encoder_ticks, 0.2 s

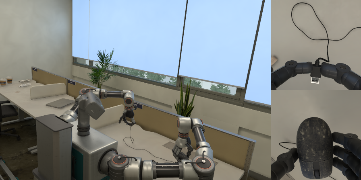R joints 100 58 -81 96 -90 101 69, 548 -343 167, 14 -3 -99, -84 52 -14, 49, tips 0 -34 144, 23 32 146, 0 32 146, -23 32 146. L joints 116 30 -102 84 -81 91 -38, 598 168 197, 20 11 -97, 1 -99 -11, 8, tips 0 15 128, 23 -78 145, 0 -11 130, -23 -78 145. Torso joints 499. Base. Camera -559 -844 861, 74 62 -24, 65 -75 7
3182,2711,1124,3139,1029,3199,2836,49,0,-34,144,23,32,146,0,32,146,-23,32,146,3367,2395,883,3009,1124,3088,1612,8,0,15,128,23,-78,145,0,-11,130,-23,-78,145,499,0,0,2048

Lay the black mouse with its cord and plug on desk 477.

3159,2737,1090,3180,1050,3172,2856,35,0,-7,135,23,17,143,0,16,142,-23,17,143,3330,2390,864,3048,1126,3080,1655,0,0,1,120,23,-78,145,0,14,113,-23,-78,145,499,0,0,2048
